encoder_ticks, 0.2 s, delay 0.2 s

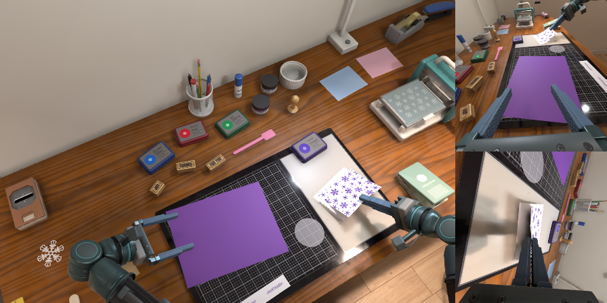R joints -10 19 30 43 -59 29, 589 69 55, 40 67 -63, 32 54 78, 1. L joints 72 41 69 57 -113 -103, 355 510 85, 62 -61 -50, -70 -71 1, 80. Torso joints 475. Camera 116 321 995, 47 14 -87, 28 -96 0
1932,19,30,2538,1376,2374,1,2867,41,69,2702,764,871,80,475

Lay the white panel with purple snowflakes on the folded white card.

1925,21,32,2520,1375,2386,19,2867,41,69,2701,764,871,80,475
